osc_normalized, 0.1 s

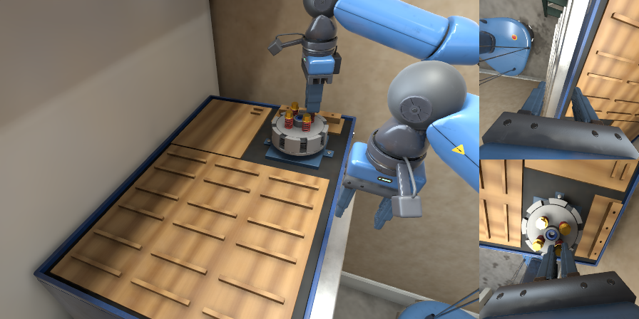R 613 -34 119, 0 0 -100, 56 -83 0, 13. L 426 189 82, 14 -1 -99, 96 25 13, 52. Base. Camera 384 557 476, 47 -61 -64, -82 -57 -6

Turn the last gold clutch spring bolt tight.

[0.000, 0.000, 0.000, 0.000, 0.000, 0.000, 0.40, 0.000, 0.000, 0.000, 0.000, 0.000, 0.000, -0.10, 0.000, 0.000, 0.000]
